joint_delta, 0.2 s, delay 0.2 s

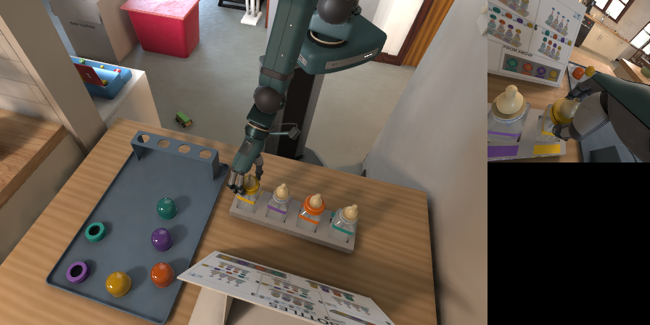R joints 56 38 118 -15 19, 386 -432 129, 19 6 -98, 33 -94 1, 48, tips 14 16 124, 21 80 125, 4 79 125. Torso joints 708. Base. Camera 773 -640 812, -54 26 -80, 42 91 2

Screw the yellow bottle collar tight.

R514539585251841501t500499500i500501500m500501500 B500500500
